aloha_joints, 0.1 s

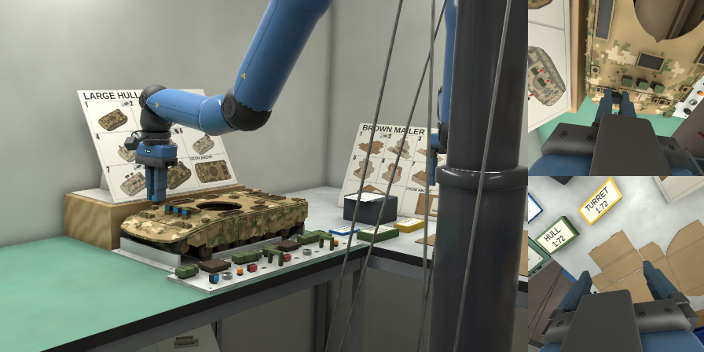R joints 51 -7 116 0 -110 -36, 273 -453 154, 0 0 -100, -26 -97 0, 94. L joints 3 26 70 0 -96 -83, 590 245 131, 0 0 -100, -98 -18 0, 17. Torso joints 815. Base. Camera -776 1048 444, 76 -63 -16, -63 -77 3
[0.057, 0.453, 1.215, 0.001, -1.671, -1.447, 0.18, 0.887, -0.118, 2.027, -0.002, -1.911, -0.625, 1.00, 0.815, 0.000, 0.000, 0.000]

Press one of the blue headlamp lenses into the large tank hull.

[0.079, 0.502, 1.105, -0.005, -1.605, -1.502, 0.00, 0.889, -0.118, 2.026, -0.001, -1.911, -0.627, 1.00, 0.815, 0.000, 0.000, 0.000]
